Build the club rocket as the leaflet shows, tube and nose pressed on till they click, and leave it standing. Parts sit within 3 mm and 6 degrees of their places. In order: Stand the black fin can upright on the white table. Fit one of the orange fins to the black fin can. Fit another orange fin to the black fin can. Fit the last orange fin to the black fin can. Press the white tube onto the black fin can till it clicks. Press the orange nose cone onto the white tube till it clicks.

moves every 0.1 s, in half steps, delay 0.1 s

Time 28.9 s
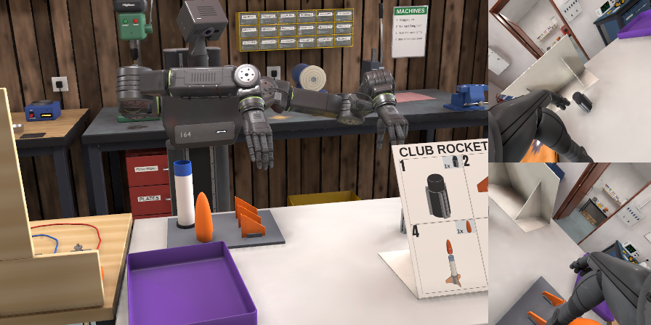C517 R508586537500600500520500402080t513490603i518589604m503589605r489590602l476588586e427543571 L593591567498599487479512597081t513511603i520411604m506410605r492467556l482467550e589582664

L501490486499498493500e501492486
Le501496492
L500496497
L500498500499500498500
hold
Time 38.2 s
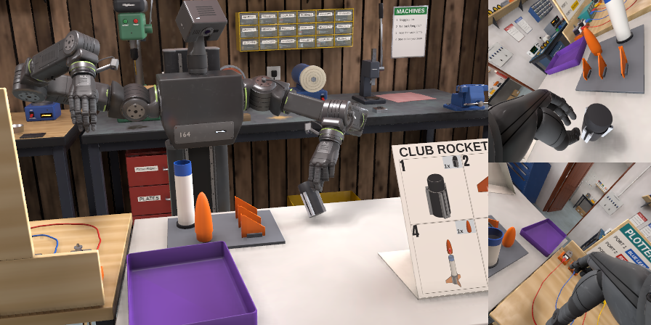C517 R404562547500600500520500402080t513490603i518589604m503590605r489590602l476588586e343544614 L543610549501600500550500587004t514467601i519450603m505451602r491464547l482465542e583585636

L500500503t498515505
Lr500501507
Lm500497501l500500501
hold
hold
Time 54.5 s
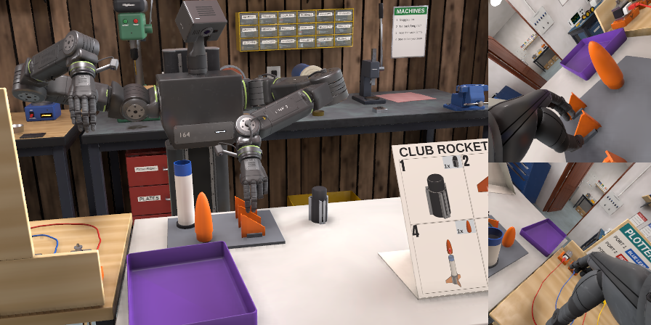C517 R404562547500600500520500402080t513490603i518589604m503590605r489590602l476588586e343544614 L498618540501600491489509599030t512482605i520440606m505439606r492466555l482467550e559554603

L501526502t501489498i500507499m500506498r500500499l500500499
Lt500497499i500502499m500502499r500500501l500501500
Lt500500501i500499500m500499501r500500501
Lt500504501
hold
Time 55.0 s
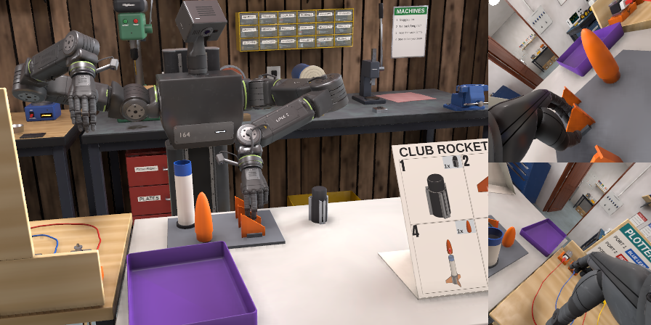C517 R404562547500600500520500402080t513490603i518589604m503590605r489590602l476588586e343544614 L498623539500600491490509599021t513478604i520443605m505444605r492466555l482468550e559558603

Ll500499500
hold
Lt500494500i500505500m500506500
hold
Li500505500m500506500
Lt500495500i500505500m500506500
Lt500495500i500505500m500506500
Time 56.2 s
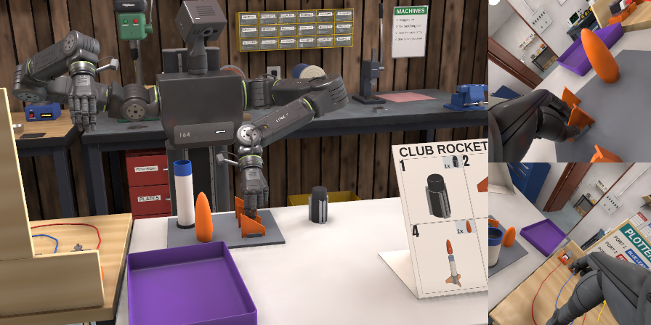C517 R404562547500600500520500402080t513490603i518589604m503590605r489590602l476588586e343544614 L498623539500600491490509599001t513468605i520455606m505456606r492466556l482467550e559558603

L500490503t504471484i496513493m498515490r500500497l501500498
L501470504t506462474i495519489m498520486e501478504
L515450517499496498500r500500497l500500498
L537432539499486498500t506464476i498520489m498520486l500500498
L562430565499476498500r500500498e548456551
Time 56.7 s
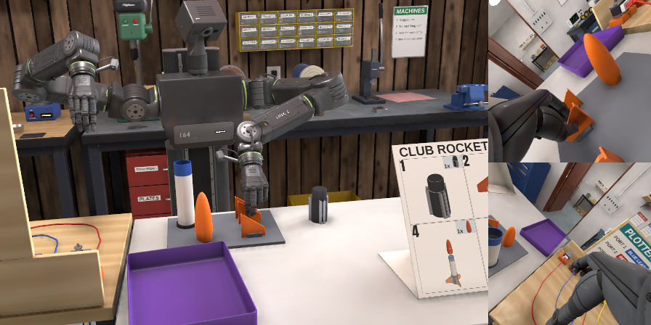C517 R404562547500600500520500402080t513490603i518589604m503590605r489590602l476588586e343544614 L499620540500600491490509599000t513465604i519456605m505456605r492466553l482467548e560555604

L582440585499468498500r500500498l500500498e553440566
L598452593499464498500e553428578
L611460589499460498500r500500498l500499498e553436587
L620462573499458498500e548440591
L631462552499458498500e551464594
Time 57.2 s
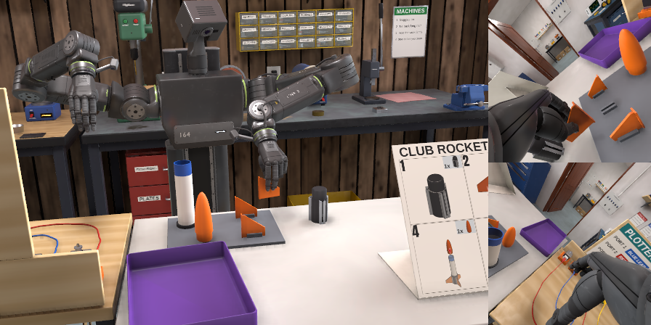C517 R404562547500600500520500402080t513490603i518589604m503590605r489590602l476588586e343544614 L514609554503599489470511595000t513465604i520456605m505456605r492467550l482466545e570544617

L637460529497458497500r500499498l500499498e548482588
L641462509499458496500e545500578
L635466496499462496500e534508563
L624472489500466497500e525508550
L596486490499474498500r499499500e518512532
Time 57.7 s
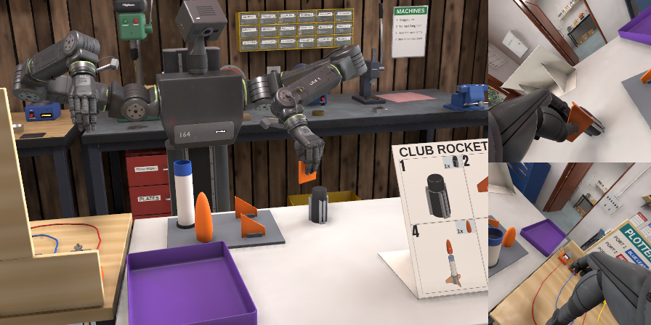C517 R404562547500600500520500402080t513490603i518589604m503590605r489590602l476588586e343544614 L541601560507599489445513583000t513465604i520456605m505456605r492466547l482465543e580540634

L561504494499482498500
L531512499
L513512499
hold
hold
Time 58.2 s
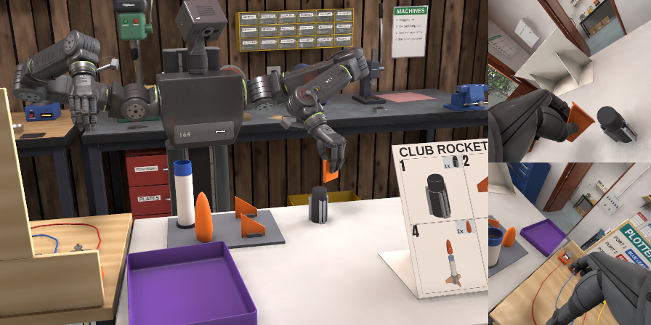C517 R404562547500600500520500402080t513490603i518589604m503590605r489590602l476588586e343544614 L554601558509599489436514576000t513465604i520456605m505456605r491465547l482465543e582542638

L500500503
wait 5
L501506502500502500500t504465476r500499499
L501516502498506501500
L503528500498508501500
L503534500498510501500
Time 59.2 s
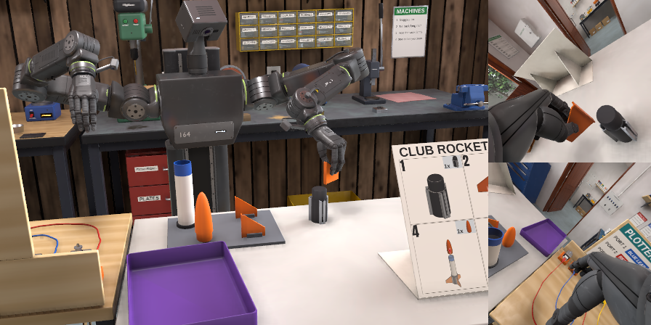C517 R404562547500600500520500402080t513490603i518589604m503590605r489590602l476588586e343544614 L554602558509599489436514576000t513465604i520456605m505456605r491464547l482465543e582543638

L501534502
L501532502
L500526503
L500522503
L500514503
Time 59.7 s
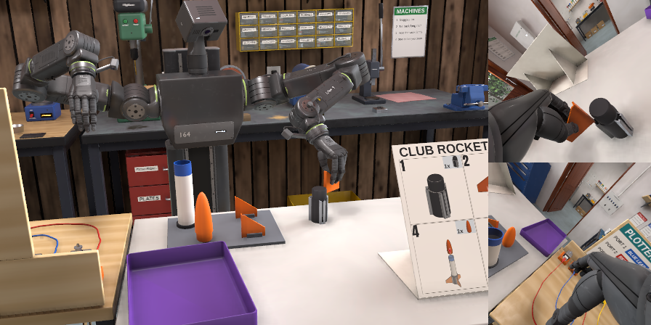C517 R404562547500600500520500402080t513490603i518589604m503590605r489590602l476588586e343544614 L554609558508599489440514579000t513465604i520456605m505456605r491464547l482465543e583547638

hold
hold
hold
hold
hold
hold
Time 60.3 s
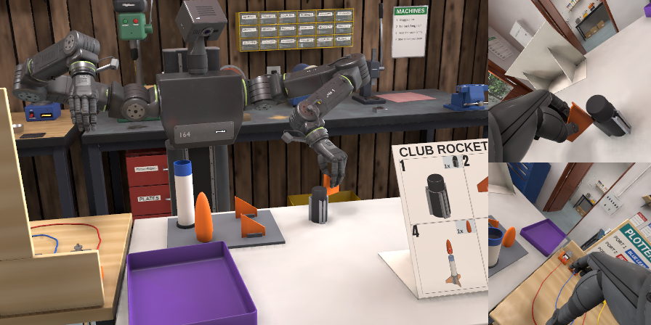C517 R404562547500600500520500402080t513490603i518589604m503590605r489590602l476588586e343544614 L554611558508599488440514579000t513465604i520456605m505456605r491464547l482465543e583547638

L501510502
L501522502
L501538502e497508487
L501548502t504465478
L500556503
L498556501e504538486
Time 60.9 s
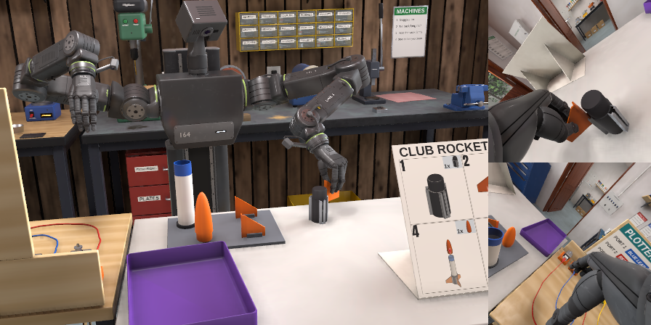C517 R404562547500600500520500402080t513490603i518589604m503590605r489590602l476588586e343544614 L554616558508599488440514579000t513465604i520456605m505456605r491464547l482465543e583549636

L500546503
L500532503
L500518503
hold
hold
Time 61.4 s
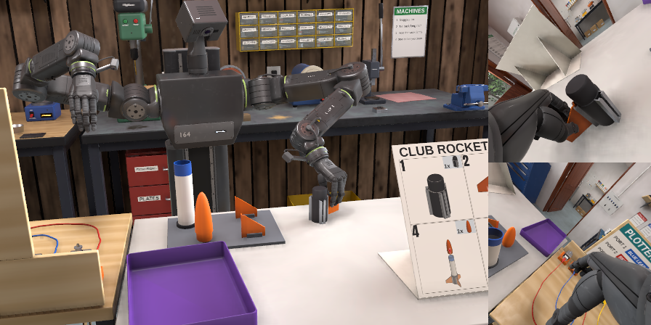C517 R404562547500600500520500402080t513490603i518589604m503590605r489590602l476588586e343544614 L554625558508599489440514579000t513465604i520456605m505457605r491464547l482465543e583554634

hold
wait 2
Lt501480491i497511495m499511494
Lt499500500i500501500m500501500
Lt500501500i500499500m500499500
Lt500501500i500498500m499498500
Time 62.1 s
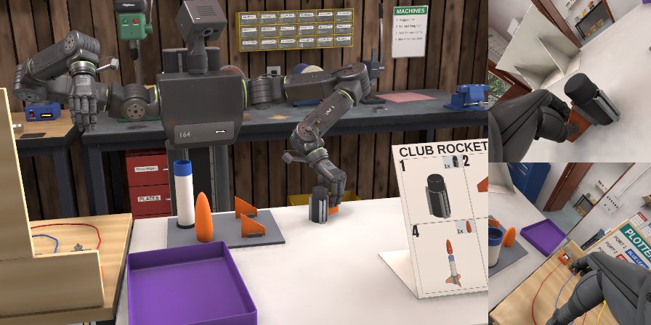C517 R404562547500600500520500402080t513490603i518589604m503590605r489590602l476588586e343544614 L554625558508599488440514579000t513467604i520455606m506456606r491464547l482465543e583554634

Lt500501499i500498499m499498499
Lt500502499i500498499m499498499
Lt499508500i500492500m499491500r500501503l500501503
Lt499511500i500489500m500488500
Lr500501506l500502505
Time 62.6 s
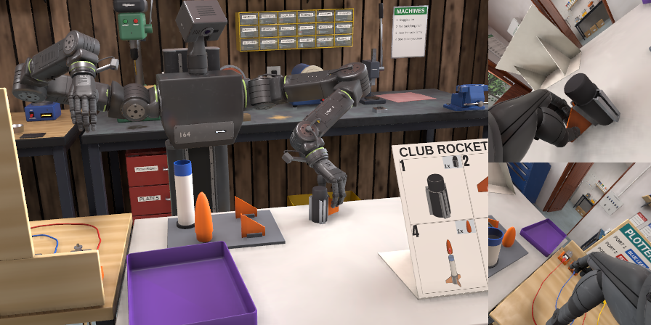C517 R404562547500600500520500402080t513490603i518589604m503590605r489590602l476588586e343544614 L554625558508599488440514579011t513473604i520449605m505449605r492465548l482466544e583554634

Lt500505500r500501504l500500503
Lr500500503l500500502
Lr500500502l501500501
L501488502l500500501
L501470502l500500501
L500438503r500500501l500500501
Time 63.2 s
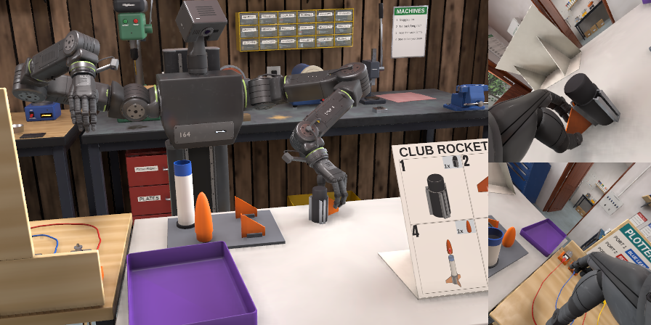C517 R404562547500600500520500402080t513490603i518589604m503590605r489590602l476588586e343544614 L554625558508599488440514579025t512480604i520442605m505442605r492466554l482467548e584554634

L497404503e503464524
L482384500500504500500e499456520
L453382498501512502500e488448505
L418406498503522500500e477448480
L387440496503530500500e467456457
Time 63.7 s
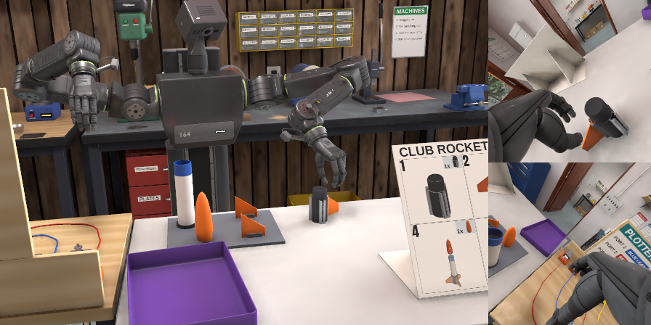C517 R404562547500600500520500402080t513490603i518589604m503590605r489590602l476588586e343544614 L552607558507599488441514580025t512480604i520442605m505442605r492466555l482467549e584548638

L366472493503536500500e456460438
L357490492504538502500e449468427
L353498494504540502500e443472423
L353498494504540502500e436476421
L353502494504540502500e430480420
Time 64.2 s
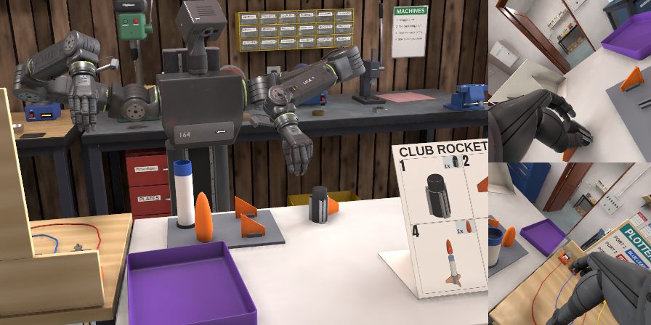C517 R404562547500600500520500402080t513490603i518589604m503590605r489590602l476588586e343544614 L526600556505599489461512591025t512480604i520442605m505442605r492466555l482467549e575540626

L353508494504540502500e426486422
L373528495504534502500e430502426
L408552498503524503500e450520440
L446564499500516503500
L474558501
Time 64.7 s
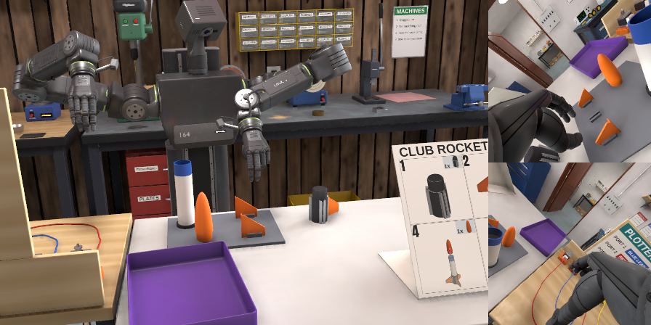C517 R404562547500600500520500402080t513490603i518589604m503590605r489590602l476588586e343544614 L499604555503600492485509598025t512480604i520442605m505442605r492466555l482467549e561538611

L491540502
hold
hold
L501502502500500500500
hold
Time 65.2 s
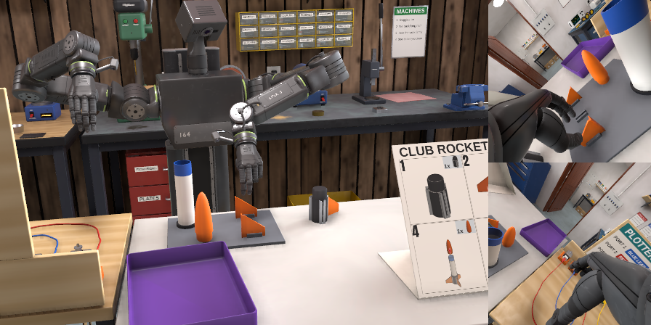C517 R404562547500600500520500402080t513490603i518589604m503590605r489590602l476588586e343544614 L496612555501600491488509599025t512480604i520442605m505442605r492466555l482467549e559542607

hold
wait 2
L501508502
L501518502
L503534503
L504544502
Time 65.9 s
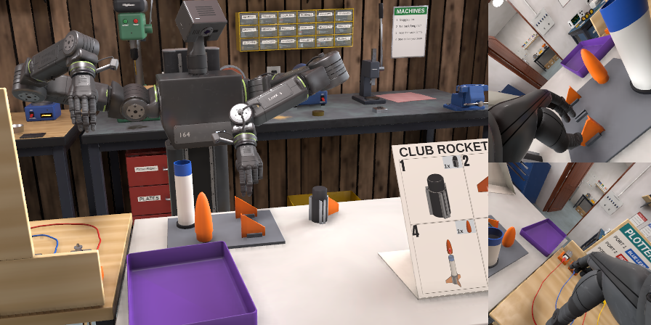C517 R404562547500600500520500402080t513490603i518589604m503590605r489590602l476588586e343544614 L496613554502600491488509599025t512480604i520442605m505442605r492466555l482467549e559543607

L503550500e497528487
L503548500e494524487
L501538502e496520490
L500526503
hold
